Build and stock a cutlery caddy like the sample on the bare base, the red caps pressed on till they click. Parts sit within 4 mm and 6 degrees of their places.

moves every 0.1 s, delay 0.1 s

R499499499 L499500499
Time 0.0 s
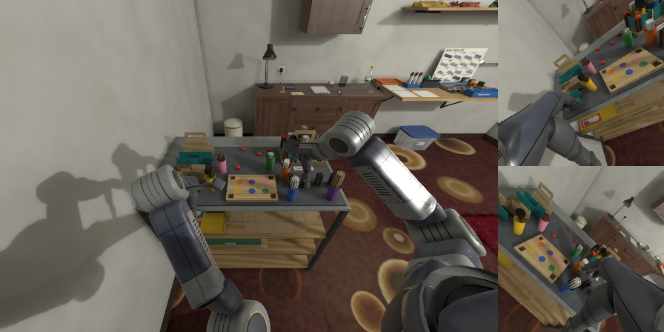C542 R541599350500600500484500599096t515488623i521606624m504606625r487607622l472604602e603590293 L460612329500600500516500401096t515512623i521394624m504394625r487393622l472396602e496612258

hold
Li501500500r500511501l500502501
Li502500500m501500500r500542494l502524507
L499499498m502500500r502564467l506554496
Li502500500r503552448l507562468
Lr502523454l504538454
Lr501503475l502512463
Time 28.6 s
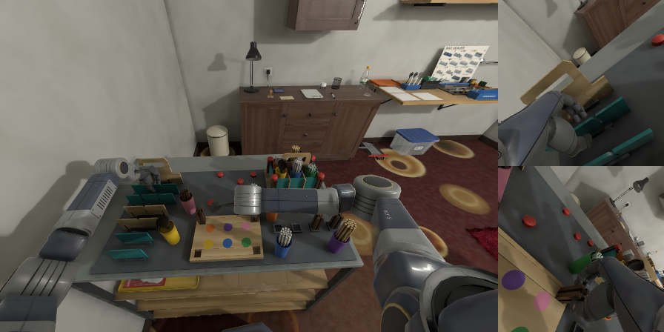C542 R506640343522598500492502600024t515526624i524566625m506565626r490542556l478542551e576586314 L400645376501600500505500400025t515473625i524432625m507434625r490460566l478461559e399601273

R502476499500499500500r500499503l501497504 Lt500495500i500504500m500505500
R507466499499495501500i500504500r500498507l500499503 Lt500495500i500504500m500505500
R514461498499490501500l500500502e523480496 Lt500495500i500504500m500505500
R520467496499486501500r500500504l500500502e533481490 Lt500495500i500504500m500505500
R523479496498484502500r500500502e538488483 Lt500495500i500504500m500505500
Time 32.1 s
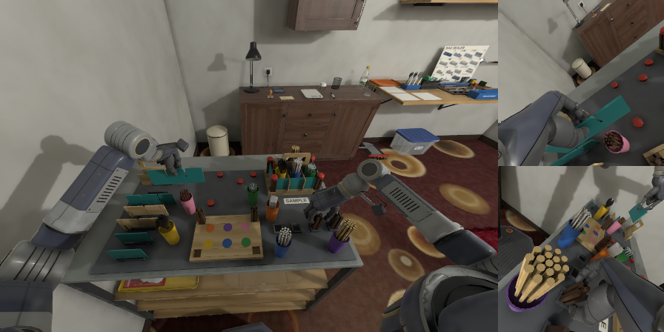C542 R564642336500600499400500495040t515520624i524574626m506574626r490540566l478539559e616592269 L440607359500600501505501400000t515460624i524446625m507446625r490457556l478459551e398594278

L549500478e517500515
L549500478
L548500478
L547501479
L540509482m499509496
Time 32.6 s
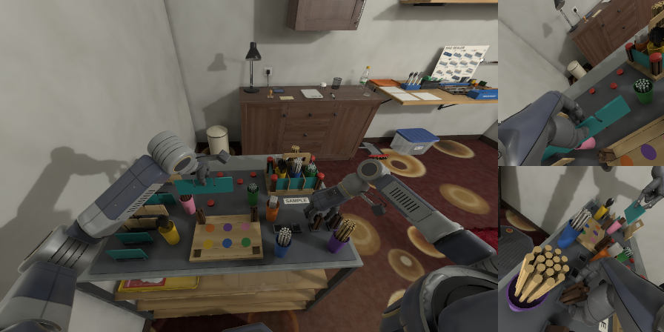C542 R564642336500600499400500495040t515520624i524574626m506574626r490540566l478539559e616592269 L467607347500600500505500400000t515460624i524446625m507446625r490457556l478459551e408594286

L531519485e516507506
L518524490
L506522495
L501513498
L499504499
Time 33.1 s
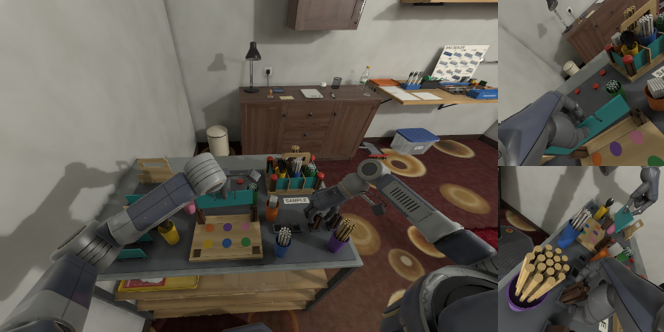C542 R564642336500600499400500495040t515520624i524574626m506574626r490540566l478539559e616592269 L481616341500600500505500400000t516460624i524446625m507447625r490457556l478459551e415598288

hold
hold
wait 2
L498499499
hold
hold
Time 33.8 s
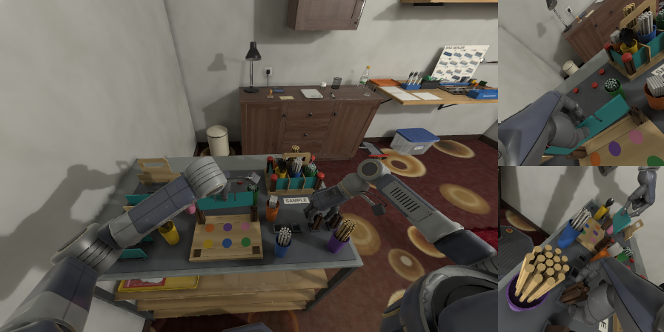C542 R564642336500600499400500495040t515520624i524574626m506574626r490540566l478539559e616592269 L481618341500600500505500400000t516460624i524446625m507447625r490457556l478459551e415599288

hold
L499502499502503501500
L499506500503505502500
L498510499502503501500m498509495
L499513499501501500500
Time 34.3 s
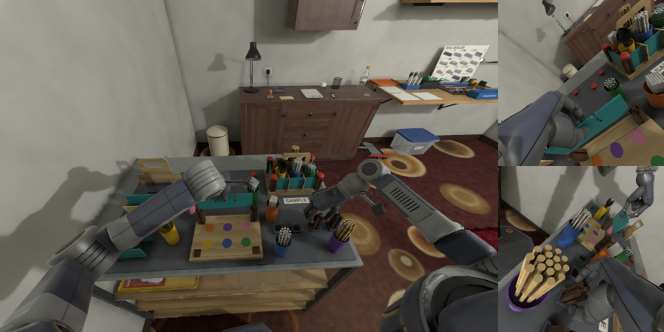C542 R564642336500600499400500495040t515520624i524574626m506574626r490540566l478539559e616592269 L481620342498600503500503400000t516460624i524446625m507447625r490457556l478459551e414600287

L499514499
L499513499
L499508499
hold
hold
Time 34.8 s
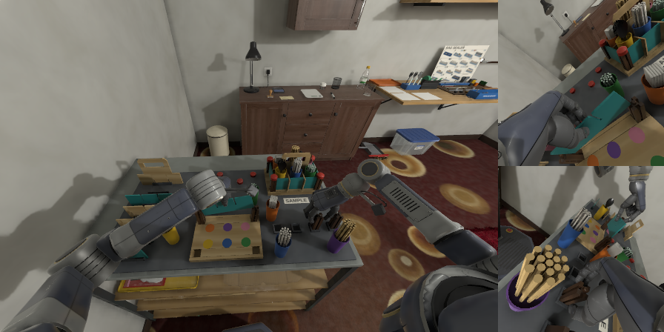C542 R564642336500600499400500495040t515520624i524574626m506574626r490540566l478539559e616592269 L481626342499600503500503400000t516461624i524446625m506447625r490457556l478459551e414603284

hold
hold
hold
L500500498
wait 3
L499496499
L499492499
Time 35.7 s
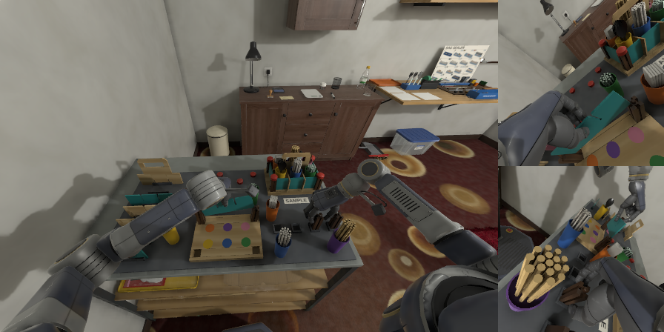C542 R564642336500600499400500495040t515520624i524574626m506574626r490540566l478539559e616592269 L481626341499600503500503400000t516461624i524446625m506447625r490457556l478459551e414604284

L499491499e499493504
L499491499
L499491499t500487495i499505498
L499491498
L499490499
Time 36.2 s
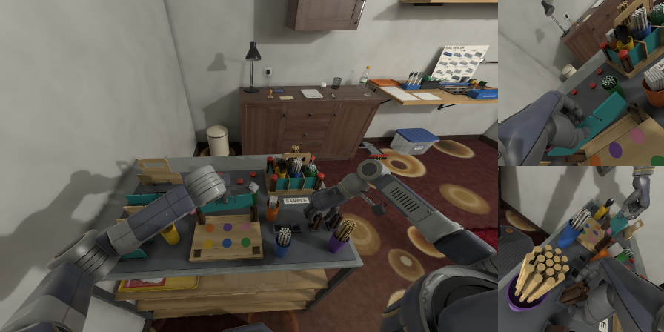C542 R564642336500600499400500495040t515520624i524574626m506574626r490540566l478539559e616592269 L481622341498600503500503400000t516461624i524446625m506447625r490457556l478459551e414601286

L499490499
L499491499
L500491499
L500491499
L499492498
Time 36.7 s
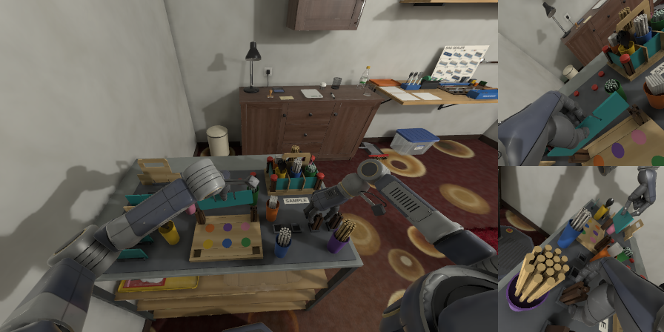C542 R564642336500600499400500495040t515520624i524574626m506574626r490540566l478539559e616592269 L481617341498600503500503400000t515461624i524446625m506447625r490457556l478459551e414599287

L499495498
L499498499
hold
hold
L499504499500502503500
L500509499500503505500
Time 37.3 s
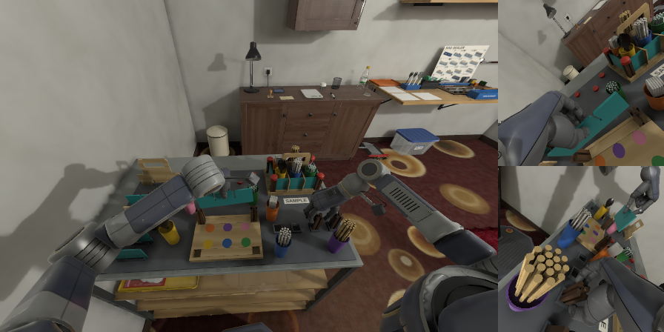C542 R564642336500600499400500495040t515520624i524574626m506574626r490540566l478539559e616592269 L481615341498600503500503400000t515461624i524446625m506447625r490457556l478459551e415598288

L500512499500503506500
L500512499500503505500e500499501
L500512499e499500499
L499512499
L499512499
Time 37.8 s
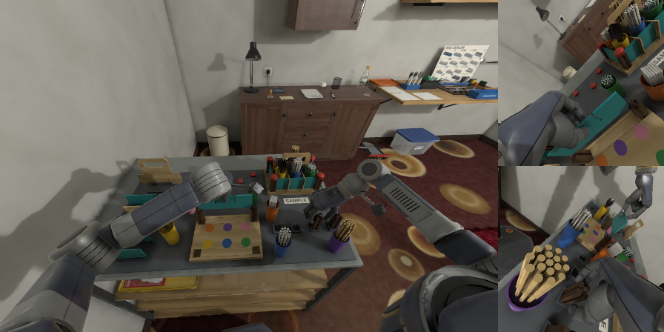C542 R564642336500600499400500495040t515520624i524574626m506574626r490540566l478539559e616592269 L481621342490599503495503400000t516461624i524446625m506447625r490457556l478459551e415598288

L499511499t499487496
L499507499
hold
hold
L500506498
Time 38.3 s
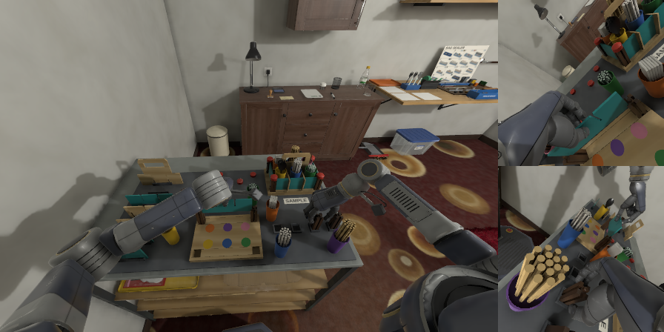C542 R564642336500600499400500495040t515520624i524574626m506574626r490540566l478539559e616592269 L481626342490599503495503400000t515461625i524446625m506447625r490457556l478459551e414601286

L500513498
L499516498
L499516499
L499516499
L499516499
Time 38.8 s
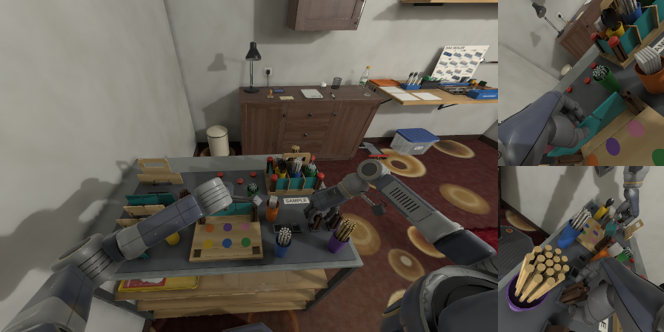C542 R564642336500600499400500495040t515520624i524574626m506574626r490540566l478539559e616592269 L481633342490599503495503400000t515461625i524446625m506448625r490457556l478459551e414604284

L500516499e499504496
L499514499
L499508498
hold
L500500499
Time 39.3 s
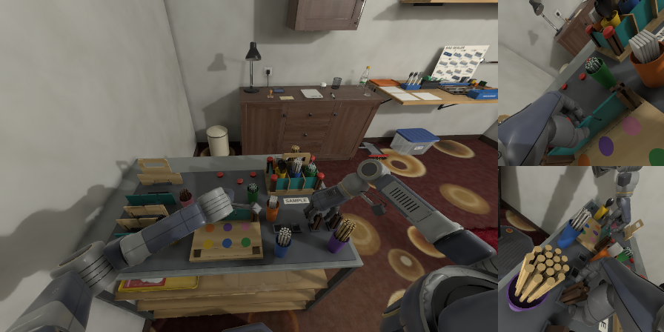C542 R564642336500600499400500495040t515520624i524574626m506574626r490540566l478539559e616592269 L481640341490599503495503400000t515461625i524446625m506448625r490457556l478459551e414607281

hold
Rt500504500i500495500m500495500 Lt499490497i499504499m500506497
R499498498501500499500t500505500m500494500 Lt500497499i500501500m500502499
R498497498t500505500i500494500m500494500 Lt500501500i500499500m500499500
Rt500504500i500494500m500494500 Lt500502500i500498500m500498500
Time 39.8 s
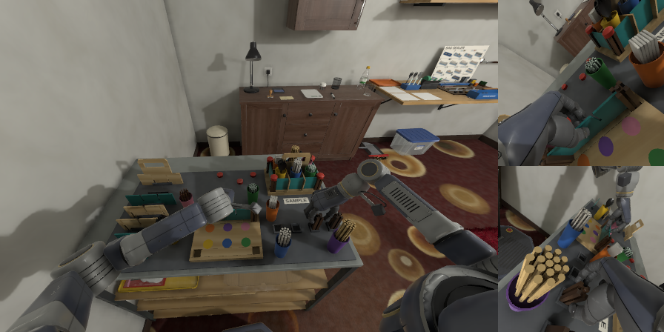C542 R564642336500600500400500495033t515522624i524571626m506570626r490540566l478539559e616592269 L481640342490599503495503400000t515461625i524445625m506447625r490457556l478459551e414607281

Rt500504500i500494500m500494500 Lt500503500i500496500m500497500
Rt500504500i500494500m500494500 L499500499t500504500i500495500m500496500
Rt500504500i500494500m500494500 L499497499t500509499i500491500m500490500r500502504l500500503
R500499498t500499500i500496500m500499499 L497484499i500494500l500501503
Rt500506498i499498499m500497498l501500500 L493470500i500496500r500502507l501502506
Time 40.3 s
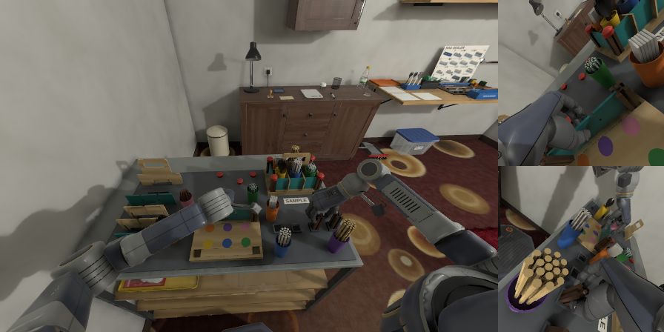C542 R563642335501600500400501495021t515527625i524563626m506563626r490540566l478539559e616592269 L481640342490599503495503400011t515467625i524439625m506442625r490457556l478459551e414607281

Rt501512497i499496498m500495497r500500497l501501498 L483464501500499499500t500502500r500500504l500501504
Rt502517496i499495498m499493498 L472465503i500499500r500500503l500500503e483485500
Ri499494498r500500497l501500497 L461474505499498499500r500500502l500500502e476488492
Ri499493498m499493497r500500497l501500498 L453485505499498498500m500499500r500500502e473495482
Rt501514496m500492497l501500498 L449493505r500500502e473501475
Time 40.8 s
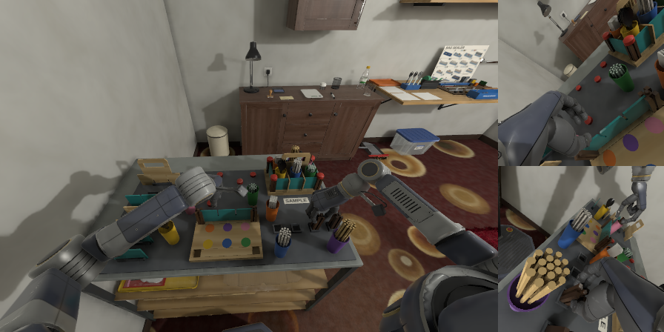C542 R564642335501600500400501495019t515528624i524562625m506562626r490540563l479540557e616592269 L470624343491600503497502400022t515472624i524435625m506435625r490459563l478460557e407601281

R499499499r500500497l500500498 L448497504500499499500r500500502l501500501e475503472
L448500500500498498500e477504469
R499497499r500501497l500500498e501496502 L448500495500498498500r500501501l500500501e479505466
R499487499e503491502 L449500488499498498500e482506464
R498476498r500501497l500501498e504488503 L451500483499498498500e485506463
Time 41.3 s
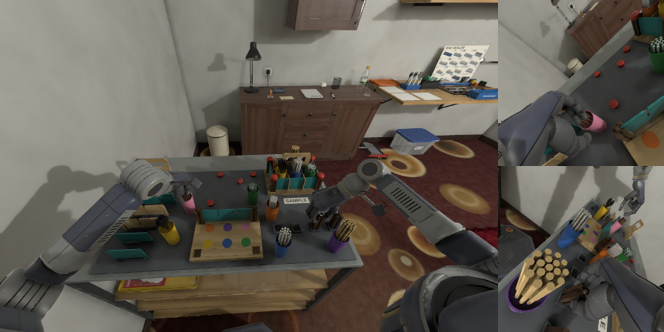C542 R564641335501600500400501495019t515528624i524562625m506562626r490540560l479540554e616591269 L442622345495600502500502400023t515472624i524435625m506434625r490459566l479460559e393602265

R490469496e503488505 L453499478500498498500e487507461
R478469494e502489508 L455500473e490507459
R464481491r500501499l500501499e498495511 L457503470499498499500e494508458
R454494489e494501514 L460506469499498498500e500509458
R451501487e492504516 L465515472e506513460
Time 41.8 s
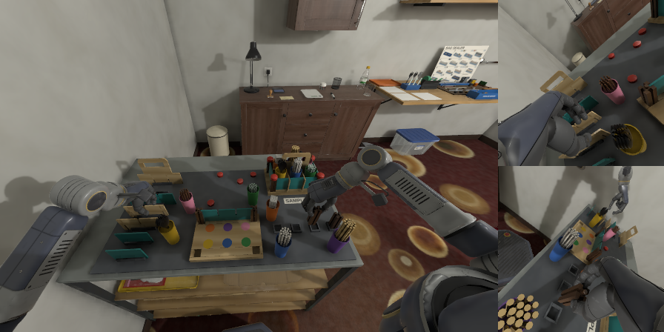C542 R555628333501600500400501495019t515528624i524562625m506562626r490541557l478541552e617586272 L417623332498600501503501400023t515472624i524435625m506434625r490460566l478460559e387606242

R450501487r500502499e490503519 L471525476499499499500e511516464
R451501488e488503522 L479534483e516518471
R451501488e486502524 L487538489e519518478
R451502487e483502526 L494535494e517515486
R451501487e480501528 L498527498e512510492
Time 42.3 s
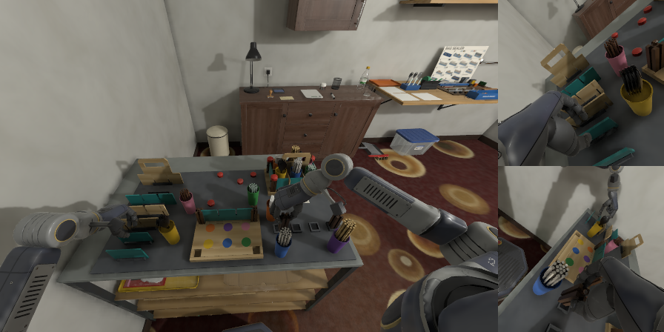C542 R527629327501600500400501495019t515528624i524562625m506562626r490543556l478541551e612587284 L403638322500600500505500400023t515472624i524435625m506434625r490460566l478460559e394615224

R451501487e477500530 L500514499
R451501487e474500530
R451501488e471500530
R451501488e466499530
R451501487e463498529
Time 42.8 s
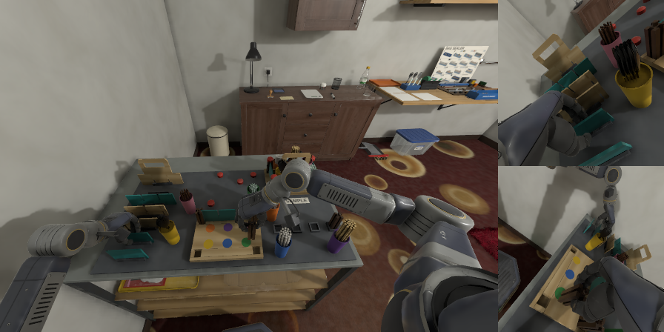C542 R500630321501600500400501495019t515528624i524562625m506562626r490543556l478541551e598587300 L402645321500600500505500400023t515472624i524435625m506434625r490460566l478460559e398618221

R451501487
R452501488
R452500488
R452500487e454497517
R455502488e456496513
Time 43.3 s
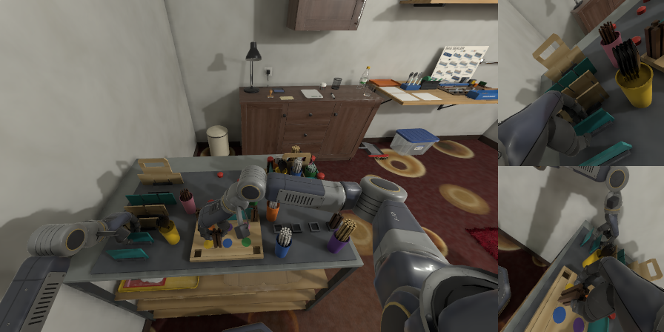C542 R473631314501600500400501495019t515528624i524562625m506562626r490543556l478541551e575587314 L402645321500600500505500400023t515472624i524435625m506434625r490460566l478460559e398618221

R467508491e468500507
R482513494 L501500499
R494509497
hold
hold
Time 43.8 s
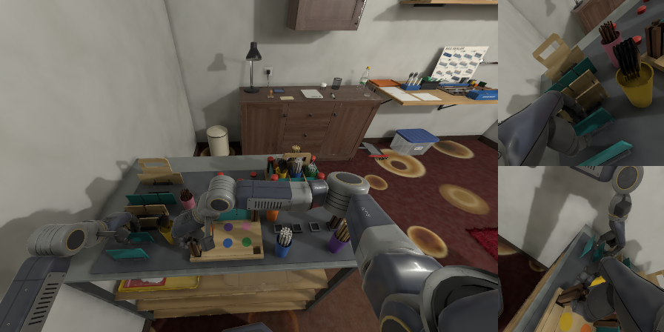C542 R457635310501600500400501495019t515528624i524562625m506562626r490543556l478541551e560587318 L402645321500600500505500400023t515472624i524435625m506434625r490460566l478460559e398618221

hold
R501500499
hold
hold
L502499500
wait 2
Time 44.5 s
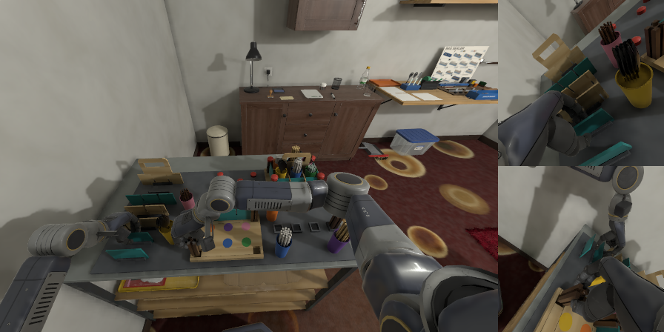C542 R457635310501600500400501495019t515528624i524562625m506562626r490543556l478541551e560587318 L403645321500600500505500400023t515472624i524435625m506434625r490460566l478460559e398618221

hold
R502501499
R502503499501500499500
R501504499501499498500
R500505499501499498500
R501505499 L501499499
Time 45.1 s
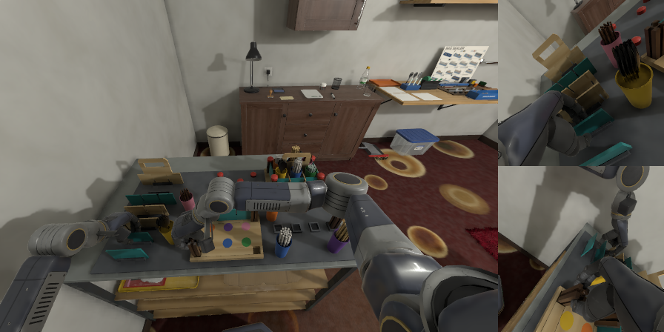C542 R457637310503600501400503494019t515528624i524562625m506562626r490543556l478541551e560587318 L402645321500600500505500400023t515472624i524435625m506434625r490460566l478460559e398618221

R501505499
R501505500
R501505499
R501505499
R501505499
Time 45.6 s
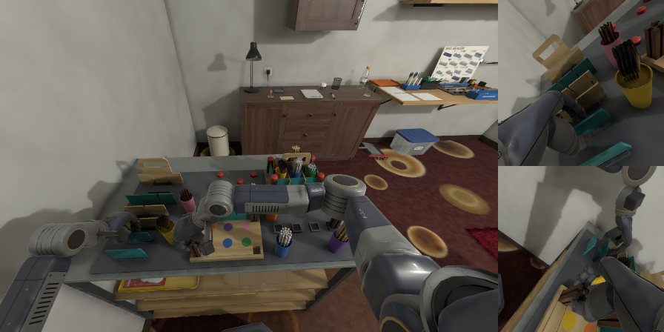C542 R457640310503600501400503494019t515528624i524562625m506562626r490543556l478541551e559588317 L403645321500600500505500400023t515472624i524435625m506434625r490460566l478460559e398618221

hold
R502501499
hold
hold
R501499499
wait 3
Rt500508498i499496499m500496499 Lt500495500i500504500m500504500
Rt500501500i500499500m500499500
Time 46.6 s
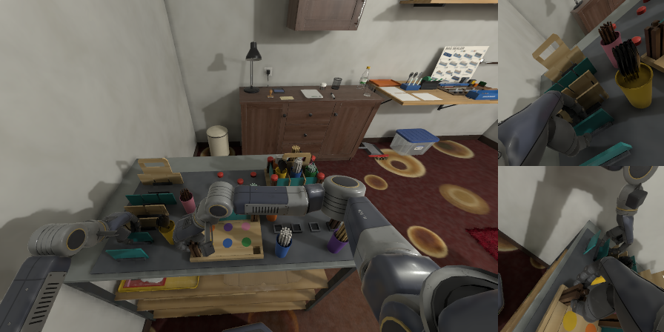C542 R457641310503600501400503494019t515528624i524562625m506562626r490543556l478541551e559589317 L403645321500600500505500400022t515472624i524435625m506434625r490460566l478460559e398618221

Rt500499500i500501500m500501500 Li500505500m500504500
Rt500498500i500503500m500503500 Lt500496500i500505500m500504500
Rt500497500i500504500m500504500 Lt500496500i500505500m500504500
Rt500494500i500507500m500508500r500499501l500499501 Li500505500m500504500
Rt500493500i500509500m500510500r500499502l500499504 Lt500496500i500505500m500504500
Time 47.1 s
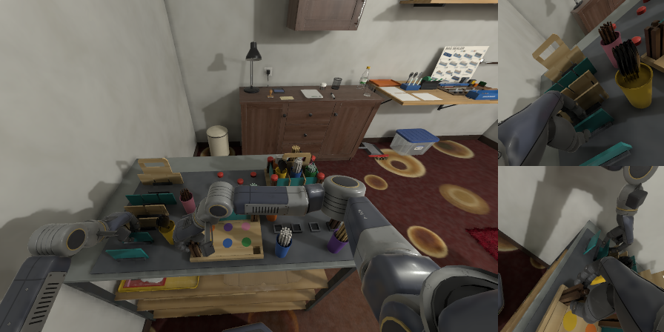C542 R457641310503600501400503494026t515525624i524566626m507566626r490543556l478541551e559589317 L403645321500600500505500400008t515465624i524442625m506441625r490460566l478460559e398618221

Rt500495500m500507499r500498506l500499503 Lt500496500i500505500m500504500
Rr500499504l501499506 Lt500496500i500505500m500504500
Rr500498506 Lt500501500i499501500m500504500
Rr500499505l501499504 Lt500498499i499502499m500501500
Rl500500502 Lt500492498i498505498m500502499r500500499
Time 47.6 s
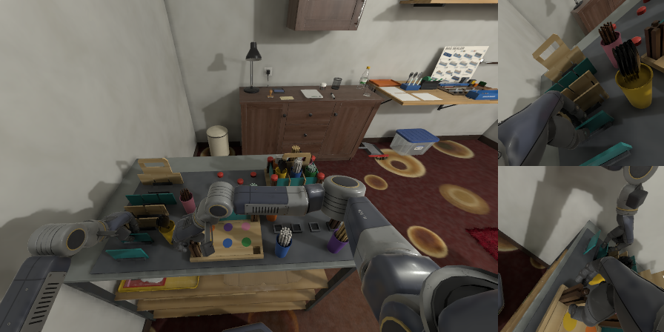C542 R457641310503600501400503494040t515519624i524574626m507574625r490541563l479539558e559589317 L403645321500600500505500400002t515463625i524446626m506446625r490460566l478460559e398618221

Rl500500501 Lt501486496i499507498m500503498r500500497l501500498
Lt501484495i498508497m500505497
Rr500500501 Lt501486495r500500497l501499497
Lt501486495i498510497m499507497r500500497
R501496500 L501494499l501500498
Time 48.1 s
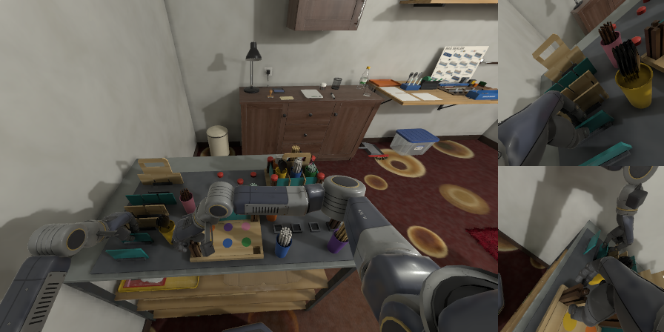C542 R457641310503600501400503494040t515519624i524574626m507574625r490540566l478539559e559589317 L403645321500600500505500400000t515461624i524447626m507446625r490460563l479460557e398618221

R501485499 L501481499r500500497l500500498
R504472499 L501468499
R510462501 L501457499m500506497r500499497l500500498
R519460503e516480504 L502451501e476475517
R532467506e528484499 L505450504500503500500i497508497r500499498l500499498e475471521
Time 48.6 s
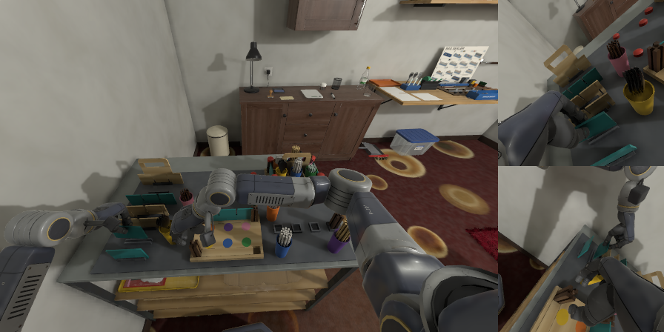C542 R460628311503600502400503494040t515519624i524574626m507574625r490540566l478539559e561585319 L402630321500600500505500400000t515461624i525448626m506446625r490460559l479460554e393614225

R542478508e539493493 L509453510500507500500e477470526
R549489509e546502486 L515460518500512499500
R551497510499500500500e547505481 L519470524500516499500t502485495r499499499l500499498
R551500510e546506477 L520481526500518500500
R551500510e543506474 L520490527500518500500
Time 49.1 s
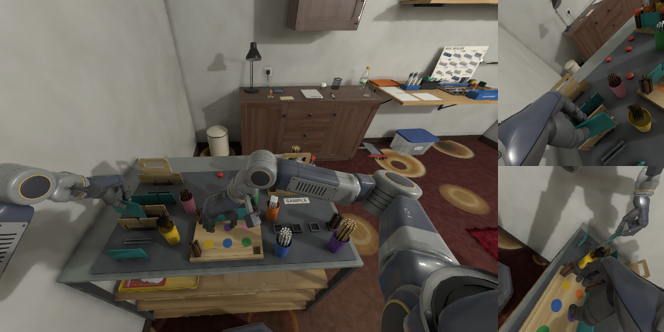C542 R484620316503600501400503495040t515519624i524574626m507574625r490540566l478539559e582581313 L409609330501600500484500401000t515461625i524448626m507446625r490458557l478458551e382598240

R552499510500500500500e541506470 L520495527501518500500r500499499
R551499509e538506468 L521498525501518500500
R551500509e532505468 L522499521501518500500
R551500510499500500500e529505467 L521499517501518500500
R551500510e524504468 L521499513501518500500
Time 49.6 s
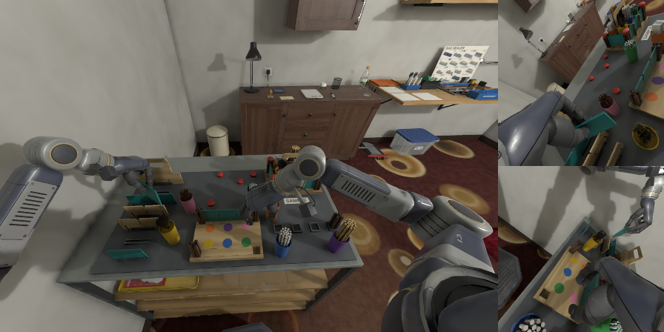C542 R512620322502600501400502495040t515519624i524574626m507574625r490540566l478539559e603585296 L420607344500600500451500413000t515461625i524448626m507446625r490457556l478458550e383592256

R551500510e521503469 L522500508500518500500
R551499510500500500500e518501471 L522500503500519500500
R551499510e514499475 L523499498501519500500
R551500510e511499478 L523499494501518500500
R550500509e509498481 L523499489500518500500
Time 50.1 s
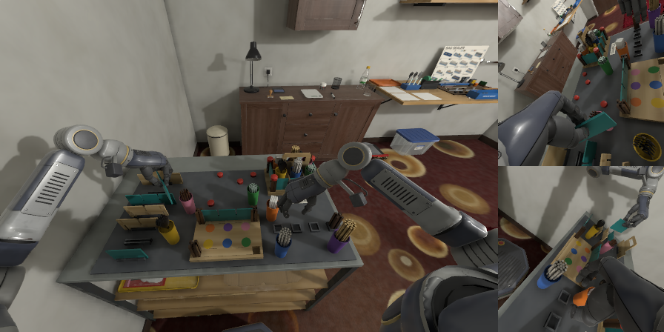C542 R540619328501600500400501495040t515519624i524574626m507574625r490540566l478539559e615586278 L432607347500600501424500435000t515461625i524448626m507446625r490457556l478458550e387589266

R550499509e507497485 L523500484500518499500
R550500510500500500500e506496488 L524499480500518499500
R550503510e504496491 L524499477500518500500
R547508509e502498495 L524500475500518500500
R542517508e500503497 L525501474500519500500
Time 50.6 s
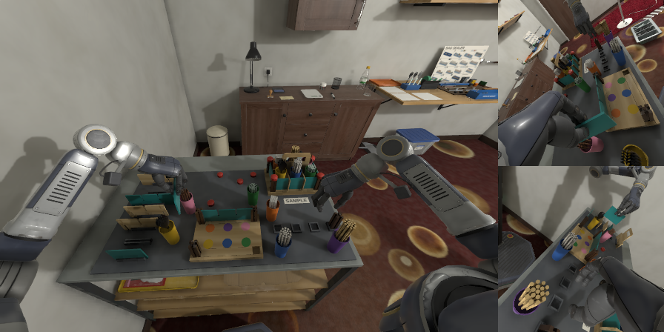C542 R568621333500600500400500495040t515519624i524574626m507574625r490540566l478539559e619586269 L445607337500600501406501465000t515461625i524448626m507446625r490457556l478458550e389590269

R534527506500500500500e498508498 L523504475499518500500
R523535504e496512498 L521512478499516500500
R513538502e495513499 L517520482500513500500
R505533500500500499500e495512500 L509524488500508500500t503485495i498507497m499507496r500499500
R500523499e496509501 L503521495
